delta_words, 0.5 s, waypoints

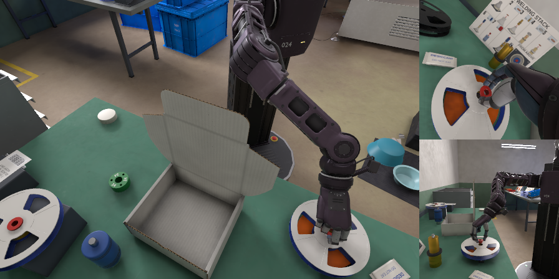R 277 540 199, 12 99 -8, -21 -5 -98, 24, tips 13 19 105, 20 56 106, 5 57 106, -8 35 51, -18 34 46. Base. Camera 617, -1 74 67, 100 1 0

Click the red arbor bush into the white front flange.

R right 2 down 3 near 1 tipaway 1 tipright 2 close 15t500506499i500497499m500497499r500500500l500500500 B500500500
